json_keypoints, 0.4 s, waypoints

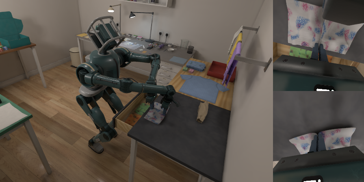R 597 -2 792, -4 4 -100, 4 -100 -5, 4. L 492 -3 792, 16 6 -98, 3 -100 -5, 5. Base. Camera 826 -914 1592, -39 73 -57, 86 51 6
{"right": {"points": [601.1, -6.9, 911.4, 596.2, 10.2, 792.1, 597.0, -13.4, 791.0]}, "left": {"points": [472.3, -10.0, 910.6, 492.5, -15.5, 791.8, 491.7, 8.9, 793.0]}, "base": [0.0, 0.0, 0.000]}

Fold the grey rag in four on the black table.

{"right": {"points": [601.4, -7.8, 950.7, 596.5, 19.6, 833.5, 597.3, -0.2, 830.6]}, "left": {"points": [472.1, -10.0, 949.4, 492.6, -4.6, 830.6, 491.8, 20.9, 834.4]}, "base": [-0.1, 0.0, 0.000]}
